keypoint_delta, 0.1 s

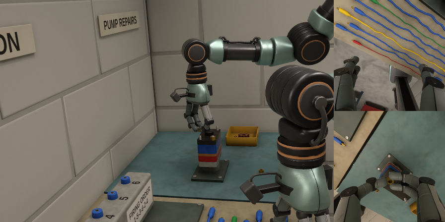R 69 372 1120, 1 100 0, -45 0 89, 2, tips 0 -12 129, 12 7 131, -12 8 131. L 158 358 486, 0 100 0, -18 0 98, 126, tips 0 75 145, 12 -74 147, -12 -74 147. Base. Camera 521, -2 26 97, 100 8 0

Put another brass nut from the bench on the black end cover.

R499508500498501505502500497t500502498i500498498m500497498 L500500500 B500500500
